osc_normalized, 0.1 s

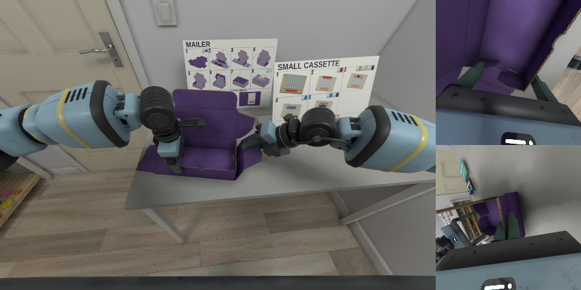R 536 -98 80, 31 64 -70, -7 -72 -69, 3. L 516 127 63, 16 0 -99, -99 -4 -16, 99. Base. Camera 216 -1 449, 67 0 -74, 0 -100 0

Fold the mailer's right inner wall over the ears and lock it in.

[0.000, 0.000, 0.000, 0.000, 0.000, 0.000, 0.68, 0.000, 0.000, 0.000, 0.000, 0.000, 0.000, -0.76, 0.000, 0.000, 0.000]
